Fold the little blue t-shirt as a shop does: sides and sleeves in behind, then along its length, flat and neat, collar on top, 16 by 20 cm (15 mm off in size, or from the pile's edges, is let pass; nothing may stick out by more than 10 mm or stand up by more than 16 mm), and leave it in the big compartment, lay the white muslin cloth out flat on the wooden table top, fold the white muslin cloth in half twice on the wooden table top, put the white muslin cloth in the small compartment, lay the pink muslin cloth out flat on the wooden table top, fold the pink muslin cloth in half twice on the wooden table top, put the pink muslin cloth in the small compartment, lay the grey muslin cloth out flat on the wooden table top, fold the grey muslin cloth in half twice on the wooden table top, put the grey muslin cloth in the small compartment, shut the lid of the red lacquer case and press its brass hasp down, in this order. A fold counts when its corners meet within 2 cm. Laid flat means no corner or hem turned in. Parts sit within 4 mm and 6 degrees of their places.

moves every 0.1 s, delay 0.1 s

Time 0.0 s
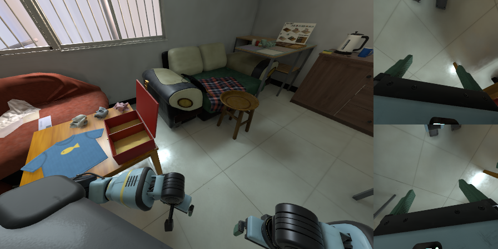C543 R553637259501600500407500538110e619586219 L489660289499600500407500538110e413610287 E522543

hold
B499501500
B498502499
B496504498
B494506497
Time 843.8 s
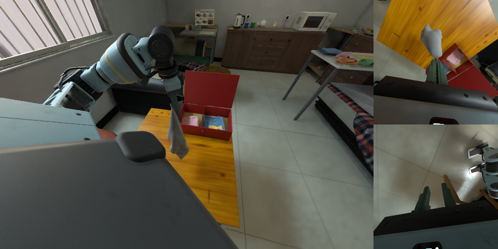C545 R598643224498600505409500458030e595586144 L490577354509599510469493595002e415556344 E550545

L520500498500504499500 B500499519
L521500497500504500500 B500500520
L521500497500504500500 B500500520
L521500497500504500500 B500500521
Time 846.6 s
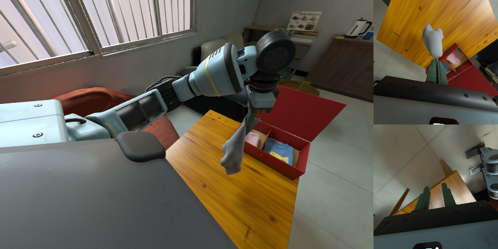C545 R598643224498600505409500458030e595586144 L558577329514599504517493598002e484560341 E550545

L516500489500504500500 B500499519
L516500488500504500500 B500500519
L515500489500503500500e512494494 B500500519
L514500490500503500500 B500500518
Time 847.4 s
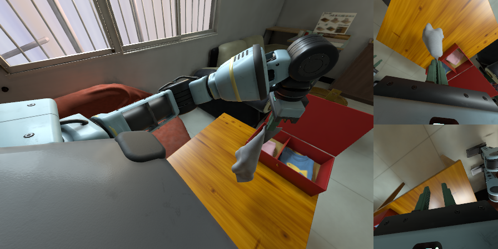C545 R598643224498600505409500458030e595586144 L570577320513599503528493596002e496557335 E550545

L510500492500502499500 B500500513
L509500492500502500500 B499500511
L508500493500502500500 B499500510
L507500493500502500500 B500500510
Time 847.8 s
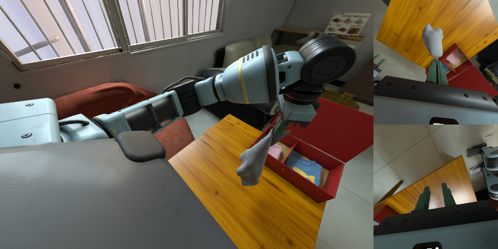C545 R598643224498600505409500458030e595586144 L574577316514599503531493595002e499556332 E550545

L506500494 B501500509
L506500495500501500500 B500500507
L505500496500501500500 B500500506
L503499496500501500500 B500500505
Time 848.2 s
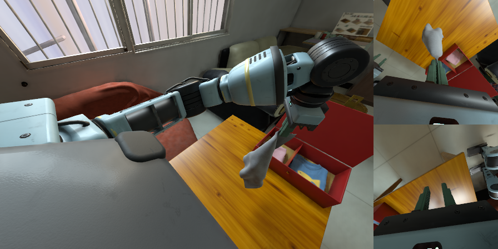C545 R598643224498600505409500458030e595586144 L577577314514599502533493594002e502556331 E550545

L502500497 B500500504
hold
L501500499 B500500501
L501500499500501500500
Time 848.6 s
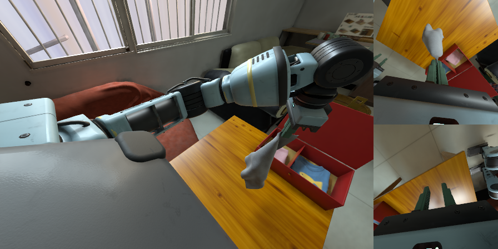C545 R598643224498600505409500458030e595586144 L577577313514599502533493594002e502556330 E550545

hold
L500500500
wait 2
E496500
E477500
E447500
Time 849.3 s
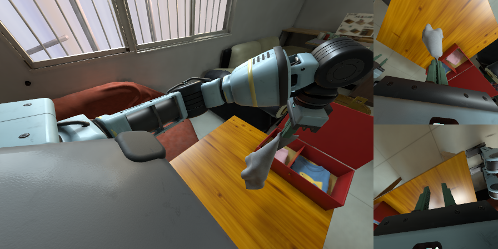C545 R598643225498600505410500457030e596586145 L577577314514599502533493594002e502556330 E549545

E413500
E386500
E372500
E373500
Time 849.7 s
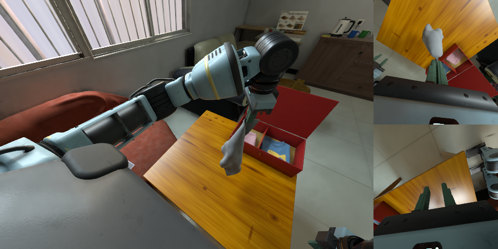C545 R593643261496600504432500427030e621586186 L540577336512599507496493600002e464556324 E528545

E391500
E423500
hold
hold
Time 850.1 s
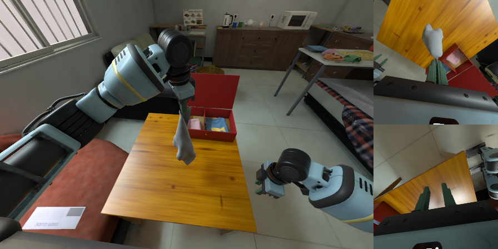C545 R570643298494600502471500404030e627586243 L490577343507599512453493588002e427556299 E502545

hold
hold
hold
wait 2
R498499502501500502500 L500500500500501500500
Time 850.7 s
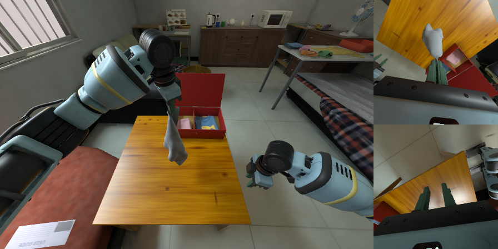C545 R567643301494600502474500403030e627586248 L486577343507599512450493586002e425556296 E500545

R496498503501501504503 L500500500500503500500e497495500
R493497505502501507500 L500500500500504501500e495491500
R491496507503502509500 L500500500500505501500e496493500
R490496508504502510500 L500500500500506501500
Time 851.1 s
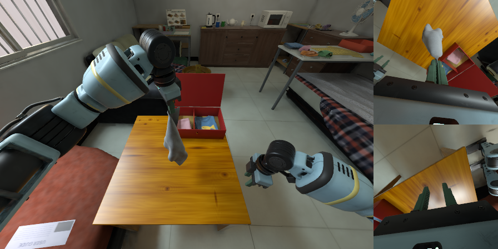C545 R565642303487599504473500404033e628586246 L486578343507599512455493589002e423553296 E500545

R490495509504502511500 L500499500500507501500e497492500
R489495509504502512500 L500500500500507501500
R489495509504502512503 L500499500500507501500e497492500
R489496508504502511500 L501500499500507501500
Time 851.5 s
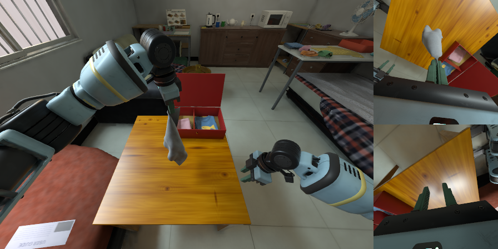C545 R560640307471595511470501405034e629586244 L486578343507599511464492593002e422550297 E500545

R489495508504502511500 L500499500500507501500e495491499
R489495508504502512500 L500500500500507501500
R490496508504502512500 L500499500500507501500e497494499
R490496508504502511500 L500500500500507501500
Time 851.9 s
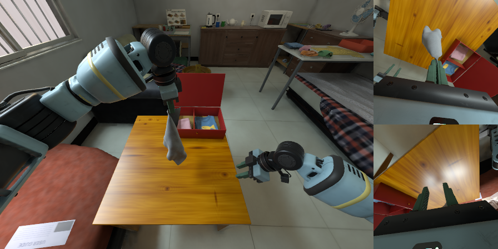C545 R555638310455588517467501406036e629587241 L486577343506599511474491596002e422547296 E500545

R490496507504502511503 L500499500501507501500
R490496507504502511500 L500500500500507501500
R490495508504502511500 L500499500500507501500
R490495507504502512500 L500500500500508501500
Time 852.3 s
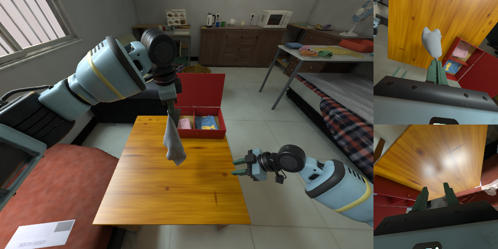C545 R551636313442578523464501407039e629589239 L486577343506599510485491598002e422546297 E500545

R490495507504502512500 L500500500501508501500
R491496507504501511500 L500500500500507501500
R491496507505501511503 L500499500500508501500
R490496507505501511500 L500499500500508501500
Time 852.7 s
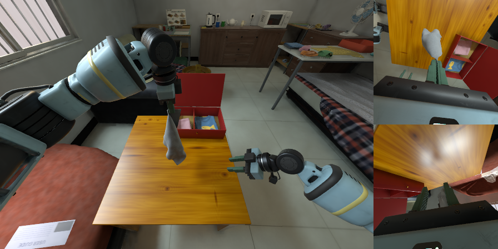C545 R547634316430565529462500408039e627593236 L486577343506599510497490599002e422546297 E500545

R491496507505501511500 L500500500500508501500
R491496507505501511500 L500500500500508501500
R491496506505501511500 L500500500500508500500
R491496506505501511500 L500500500501508500500
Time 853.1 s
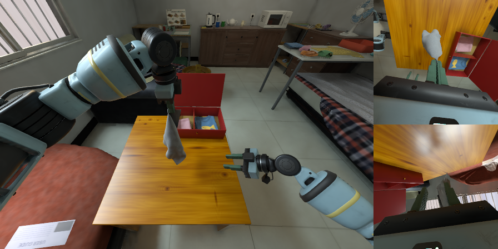C545 R542633319421550535460500408042e623598234 L486577343506599510509490599002e422546297 E500545

R491496506505501511500 L500500500501508501500
R491496506505501511500 L500499500500508501500
R491496506505501511503e486515497 L500499500500508501500
R491496506505500511500 L500500500500507501500e500497500
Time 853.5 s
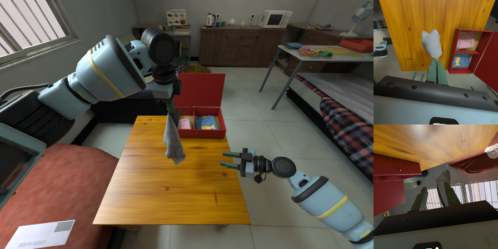C545 R538631322414533539459500409042e617605232 L486576343506599510521489597002e422546297 E500545

R492496506505501511500 L500500500500507501500
R492496506505501511500 L500499500500508501500
R492496505505501511500 L500500500500508501500
R492495505505501510500 L500500500501508501500
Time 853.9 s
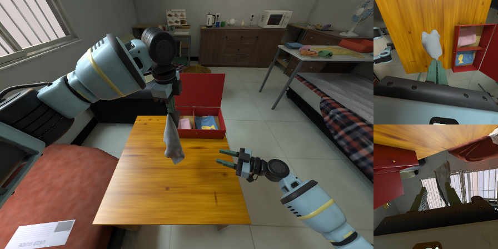C545 R534629324410516541458500409045e608612230 L486576343506599509533490594002e422545297 E500545

R492497504504501509500 L500500500501507501500
R494498504503500508500 L500500500500505501500
R496498503502500506500 L500500500500504500500
L500500500500502500500
